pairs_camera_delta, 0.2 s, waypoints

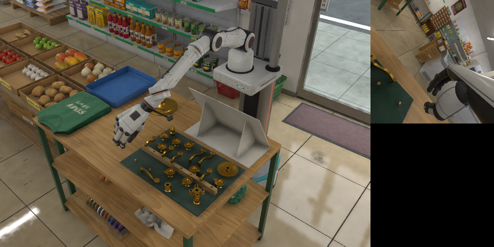R -278 85 1682, -37 62 69, -64 38 -67, 29, tips 22 41 177, 34 91 178, 9 92 178, -14 57 94, -30 55 85. Base. Camera 2041, -1 -79 -61

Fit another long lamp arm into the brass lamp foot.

position x=+0 y=+19 z=+13 rotation rx=-0.3 ry=-0.3 rz=+0.1 grip=-1 thumb thumb_x=+0 thumb_y=+0 thumb_z=+0 index index_x=+0 index_y=+0 index_z=+0 middle middle_x=+0 middle_y=-1 middle_z=+1 ring ring_x=+0 ring_y=+0 ring_z=+0 little little_x=+0 little_y=+0 little_z=+0 | base forward=+0 left=+0 turn_left=+0.0
